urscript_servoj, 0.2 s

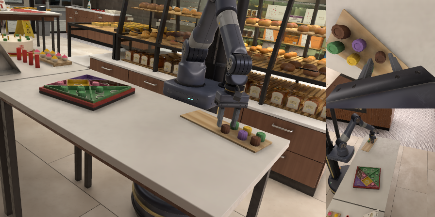R joints -50 46 83 0 52 -1, 367 370 864, -1 -1 -100, 78 -63 0, 46. Torso joints 491. Base. Camera 1285 745 1269, -75 -55 -36, -62 78 11
servoj([-0.8777, 0.7944, 1.4562, -0.0002, 0.8998, -0.0093])
rq_move(148)
set_torso([0.491])
set_base([0.000, 0.000, 0.0000])

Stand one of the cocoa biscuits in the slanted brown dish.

servoj([-0.8777, 0.8013, 1.4581, -0.0001, 0.8903, -0.0093])
